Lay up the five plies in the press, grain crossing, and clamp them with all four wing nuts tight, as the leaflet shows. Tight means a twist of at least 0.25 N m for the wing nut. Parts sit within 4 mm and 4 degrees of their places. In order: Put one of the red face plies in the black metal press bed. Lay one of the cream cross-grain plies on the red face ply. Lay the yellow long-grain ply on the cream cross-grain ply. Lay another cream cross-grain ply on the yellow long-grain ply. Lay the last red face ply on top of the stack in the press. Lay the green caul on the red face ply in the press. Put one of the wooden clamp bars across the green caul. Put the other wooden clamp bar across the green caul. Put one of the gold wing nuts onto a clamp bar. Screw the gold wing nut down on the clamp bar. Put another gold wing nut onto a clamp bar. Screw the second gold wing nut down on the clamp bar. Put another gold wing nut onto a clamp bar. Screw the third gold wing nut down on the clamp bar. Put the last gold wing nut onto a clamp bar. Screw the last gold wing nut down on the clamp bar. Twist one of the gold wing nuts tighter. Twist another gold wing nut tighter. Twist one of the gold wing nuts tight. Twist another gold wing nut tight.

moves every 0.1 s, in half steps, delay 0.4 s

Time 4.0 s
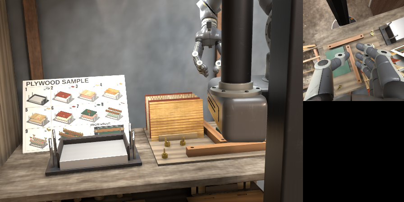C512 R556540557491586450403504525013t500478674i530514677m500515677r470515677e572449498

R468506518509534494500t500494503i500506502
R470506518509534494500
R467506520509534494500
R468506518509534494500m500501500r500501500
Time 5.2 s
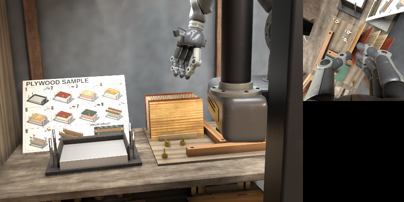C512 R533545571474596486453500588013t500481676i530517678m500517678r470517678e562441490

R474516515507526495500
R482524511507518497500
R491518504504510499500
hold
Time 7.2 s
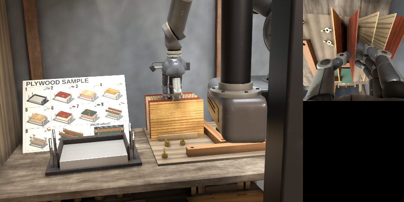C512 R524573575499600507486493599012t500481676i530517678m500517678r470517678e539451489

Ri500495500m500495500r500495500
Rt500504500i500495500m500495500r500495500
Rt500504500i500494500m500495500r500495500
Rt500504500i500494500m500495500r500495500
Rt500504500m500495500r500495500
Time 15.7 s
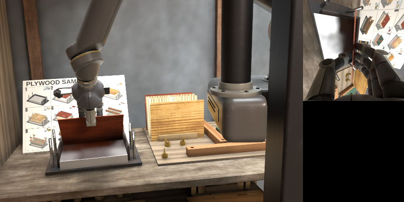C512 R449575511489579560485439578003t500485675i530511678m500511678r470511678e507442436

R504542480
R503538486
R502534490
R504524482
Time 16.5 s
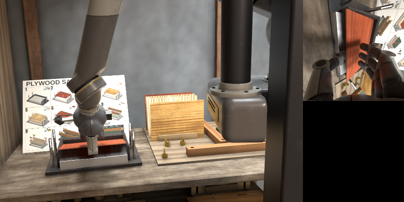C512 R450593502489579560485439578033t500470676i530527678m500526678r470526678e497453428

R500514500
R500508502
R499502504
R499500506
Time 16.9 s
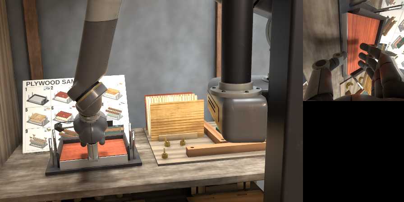C512 R451595497489579561485438577033t500470676i530527678m500526678r470526678e497454425

hold
R500498500
hold
hold
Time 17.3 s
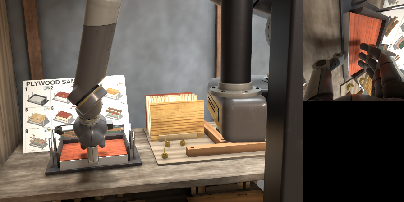C512 R451597497489579560485439577032t500471676i530527678m500526678r470526678e496456425

hold
R504474499t500505500i500495500m500496500r500496500
R512448502
R531444527496502499500i500495500m500496500r500496500
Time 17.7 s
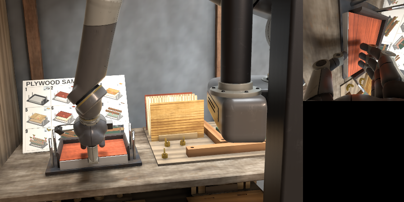C512 R451597498489579560485439578032t500471676i530527678m500526678r470526678e496456426

R550456557494502499500t500505500i500495500m500496500r500496500
R556462575492500498500m500496500r500496500
R560460578492500498500t500502500i500499500m500499500r500499500
R561456580492502498500t500510497i500495499m500495499r500495499
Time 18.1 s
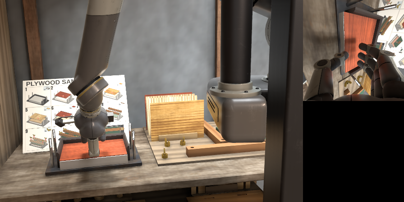C512 R454588500489579560486439578024t500475676i530522678m500522678r470523678e501448428

R563456580492502498500t500502500i500499500m500499500r500499500
R561458580492502500500t500508498i500495499m500496499r500496499
R561458580492502500500t500497502i500501501m500500501r500500501
R561458580492500498500
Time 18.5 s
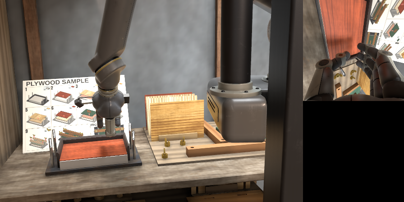C512 R465581515490582556485443581018t500478676i530519678m500520678r470520678e508442436

R561460580492500498500e570478559
R561462580492502498500t500498500i500501500e562486547
R561466580492502498500e558492547
R563468580492500498500e556496546
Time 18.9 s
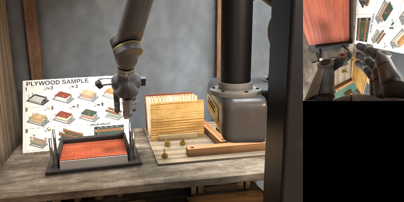C512 R478571533491585551486448584011t500483675i530516678m500517678r470518678e522434452

R565472583492500500500e557500549
R565476583492500500500
R564476585492500498500
R564476585492500498500
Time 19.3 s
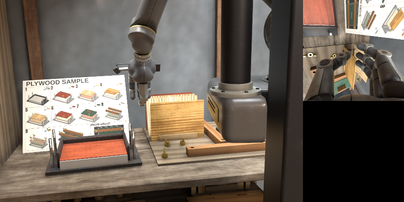C512 R494563553493589546486454588015t500480676i530518678m500518678r470518678e539430466

R563480580492500498500
R557496561494500499500
R545510538
R525510517
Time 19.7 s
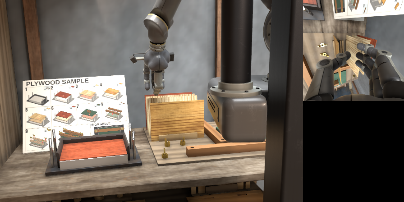C512 R508557571494592540486460591015t500480676i530518678m500518678r470518678e553432478

R507504506500500500500
R500500500
hold
R504502501
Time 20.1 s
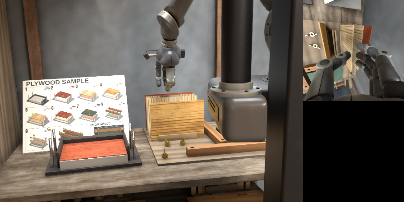C512 R517558581495593537486463592015t500480676i530518678m500518678r470518678e559436485

R512522511
R522544521
R522548521
R514540511
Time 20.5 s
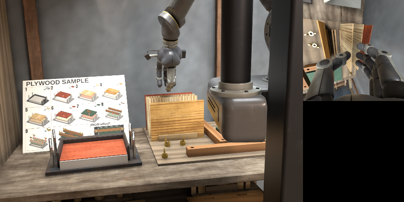C512 R518558581495593537486463592015t500480676i530518678m500518678r470518678e559436485

R506530501
R500526498
R500528498
R501526496
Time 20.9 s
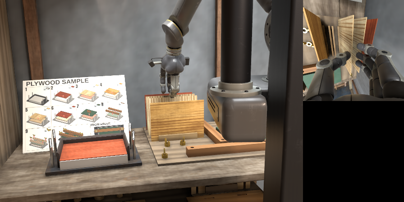C512 R522567585495593537486463592015t500480676i530518678m500518678r470518678e560442490

R501514496
hold
hold
Rt500504500i500495500m500494500r500494500
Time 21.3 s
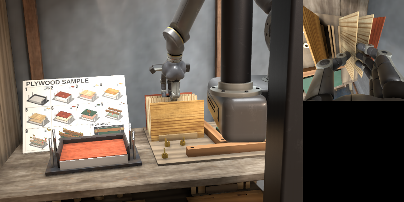C512 R522573585495593537486463592015t500480676i530518678m500518678r470518678e558444492

hold
Rt500504501i500495500m500494500r500494500
Rt500504501i500494500m500494500r500494500
Rt500505500i500494500m500494500r500494500
Rt500506500i500494500
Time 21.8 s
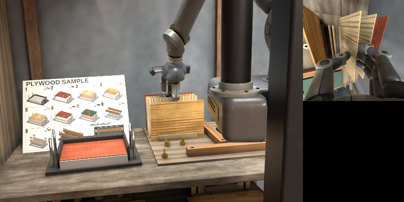C512 R522574584495593537486463592011t500481676i530516678m500515679r470516679e558444492

Rt500506497i500498498m500497498r500497498
Rt500515492i500493496m500492496r500493496
Rt500524487i500489494m500487494r500488494
Rt500525486i500487494m500486493r500487493
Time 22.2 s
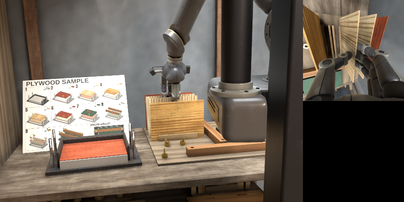C512 R522574584495593537486463592002t500485677i530510679m500509679r470509679e558444492

Rr500486494
hold
hold
Rm500486494
hold
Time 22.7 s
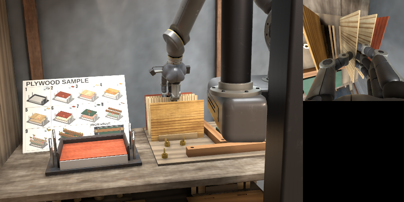C512 R522574584495593537486463592000t500487675i530509677m500508678r470508678e558444492

R500498502
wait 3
R502470488
R503440474
R504418468504500501500
R506412471504500501500
R505406476504500501500
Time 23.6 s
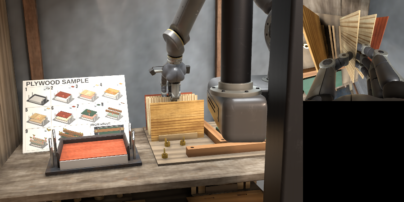C512 R522573584495593536486463592000t500487675i530509677m500508678r470508678e558444492

R502400480504500501500
R497400477504500501500
R491410474504500501500
R478426469504500501500
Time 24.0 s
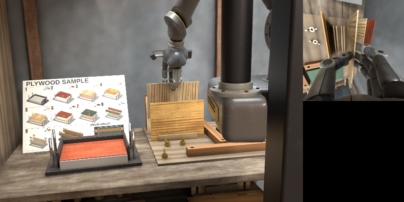C512 R523555578494592539486460591000t500487675i530508677m500507678r470507677e561433482

R463446460504500499500
R445468452506500499500
R430484445506500501500
R423496439506500501500
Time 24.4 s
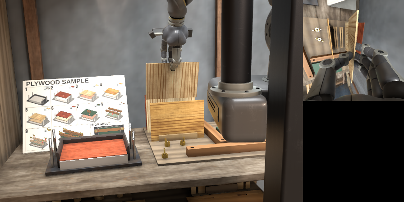C512 R522534573493590543487456589000t500487675i530508677m500507678r470507677e565423469

R419504436506500499500
R415506436506498499500
R415506436506498501500
R418506434506498501500
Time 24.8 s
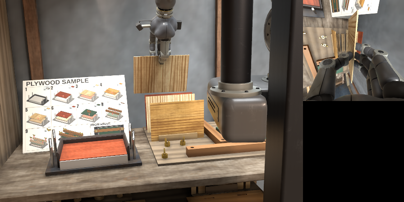C512 R509528562492588547487452587000t500487675i530508677m500507678r470507677e562418459

R418508434508500502500
R417512436508500502500
R419520438506498501500
R420528441506498501500e456516493
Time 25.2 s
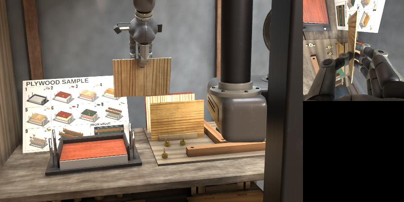C512 R488530545491585551486448584000t500487675i530508677m500507678r470507677e552417451

R422534441506498501500
R424540442506498501500
R426546442508498502500
R435550448508498502500
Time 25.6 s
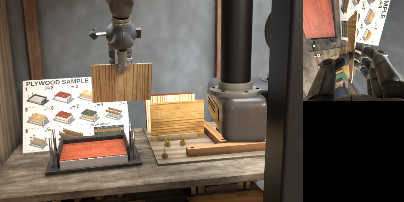C512 R470534531490582556486443581000t500487675i530508677m500507678r470507677e543419447

R446550456
R463550470504500501500
R477550483
R489552492
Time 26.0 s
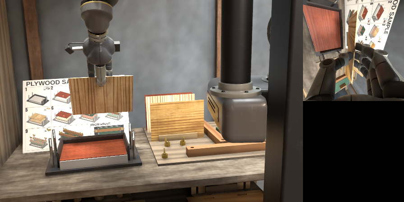C512 R454544519489579560486439578000t500487675i530508677m500507678r470507677e530425444

R500548498
R502528500
R502508498
hold
